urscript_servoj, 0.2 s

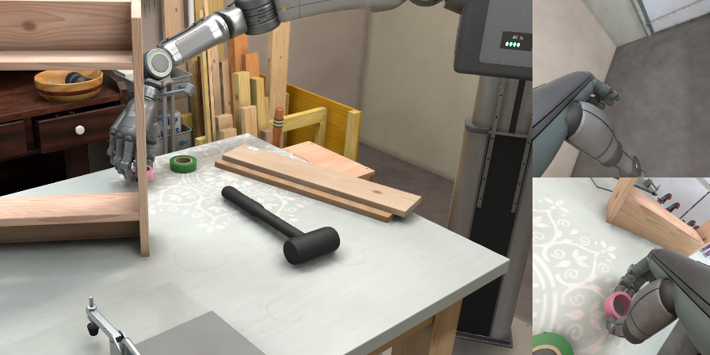R joints -12 75 65 107 -42 -43, 422 -840 27, 0 1 -100, 100 0 0, 39, tips 18 26 148, 25 83 149, 4 83 149, -15 77 145, -33 79 130. L joints 33 51 98 47 -90 15, 688 494 223, 0 0 -100, -100 0 0, 114, tips 18 13 147, 25 -124 148, 5 -124 149, -15 -125 145, -33 -123 122. Torso joints 811. Camera 1721 -225 675, -88 -22 -42, -26 96 4
servoj([-0.2141, 1.3036, 1.1353, 1.8704, -0.7415, -0.7498]) # right
rq_move(168) # right
set_thumb([0.018, 0.026, 0.148]) # right
set_index([0.025, 0.083, 0.149]) # right
set_middle([0.004, 0.083, 0.149]) # right
set_ring([-0.015, 0.077, 0.145]) # right
set_little([-0.033, 0.079, 0.130]) # right
servoj([0.5749, 0.8882, 1.7079, 0.8229, -1.5729, 0.2628]) # left
rq_move(0) # left
set_thumb([0.018, 0.013, 0.147]) # left
set_index([0.025, -0.124, 0.148]) # left
set_middle([0.005, -0.124, 0.149]) # left
set_ring([-0.015, -0.125, 0.145]) # left
set_little([-0.033, -0.123, 0.122]) # left
set_torso([0.811])

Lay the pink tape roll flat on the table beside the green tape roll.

servoj([-0.2019, 1.2827, 1.1206, 1.8484, -0.7436, -0.7596]) # right
rq_move(201) # right
set_thumb([0.018, 0.040, 0.145]) # right
set_index([0.025, 0.075, 0.147]) # right
set_middle([0.004, 0.077, 0.148]) # right
set_ring([-0.015, 0.078, 0.145]) # right
